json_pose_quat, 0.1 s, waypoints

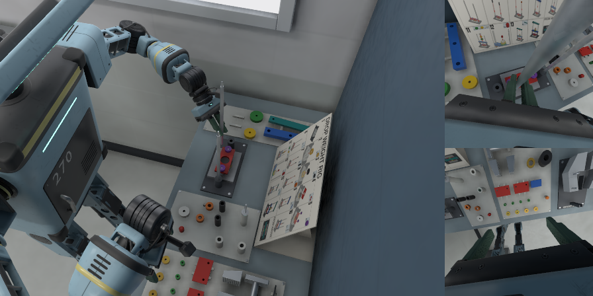R 387 -192 312, 0 0 -100, 0 -100 0, 110. L 423 327 159, 58 -38 -72, -55 -83 0, 11. Base. Camera 593 -460 1182, -12 57 -81, 98 22 1
{"right": {"position": [0.387, -0.192, 0.312], "rotation": [0.000, -1.000, 0.001, 0.000], "gripper": 0.110}, "left": {"position": [0.423, 0.327, 0.159], "rotation": [0.108, 0.888, -0.269, 0.358], "gripper": 0.011}, "base": [0.000, 0.000, 0.000]}

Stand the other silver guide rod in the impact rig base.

{"left": {"position": [0.447, 0.368, 0.143], "rotation": [0.104, 0.889, -0.260, 0.362], "gripper": 0.000}}
